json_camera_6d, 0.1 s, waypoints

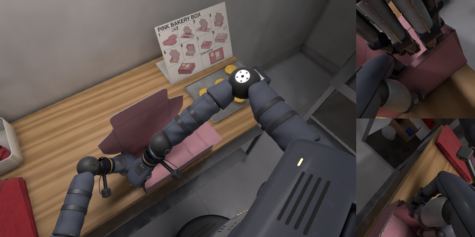R -132 238 831, -4 47 88, -78 54 -32, 0, tips 14 42 124, 21 50 125, 4 52 124, -13 47 122, -27 49 109. L -184 222 926, 9 49 87, -88 45 -16, 4, tips 15 -37 124, 22 -56 126, 5 -55 124, -12 -53 121, -28 -52 109. Base. Camera 1728, 0 -54 -84
{"right": {"position": [-0.132, 0.238, 0.831], "rotation": [0.625, 0.700, -0.346, -0.780, 0.539, -0.318], "gripper": 0.000, "thumb": [0.014, 0.042, 0.124], "index": [0.021, 0.050, 0.125], "middle": [0.004, 0.052, 0.124], "ring": [-0.013, 0.047, 0.122], "little": [-0.027, 0.049, 0.109]}, "left": {"position": [-0.184, 0.222, 0.926], "rotation": [0.470, 0.749, -0.468, -0.879, 0.448, -0.164], "gripper": 0.004, "thumb": [0.015, -0.037, 0.124], "index": [0.022, -0.056, 0.126], "middle": [0.005, -0.055, 0.124], "ring": [-0.012, -0.053, 0.121], "little": [-0.028, -0.052, 0.109]}, "base": [0.000, 0.000, 0.000]}

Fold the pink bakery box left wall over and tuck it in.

{"right": {"position": [-0.129, 0.237, 0.832], "rotation": [0.509, 0.766, -0.393, -0.860, 0.441, -0.256], "gripper": 0.000, "thumb": [0.016, 0.053, 0.121], "index": [0.020, 0.045, 0.123], "middle": [0.004, 0.050, 0.124], "ring": [-0.013, 0.051, 0.122], "little": [-0.027, 0.053, 0.109]}, "left": {"position": [-0.184, 0.223, 0.926], "rotation": [0.481, 0.744, -0.464, -0.872, 0.459, -0.168], "gripper": 0.000, "thumb": [0.016, -0.063, 0.112], "index": [0.020, -0.037, 0.117], "middle": [0.005, -0.050, 0.121], "ring": [-0.012, -0.050, 0.120], "little": [-0.028, -0.052, 0.109]}, "base": [0.000, 0.000, 0.000]}
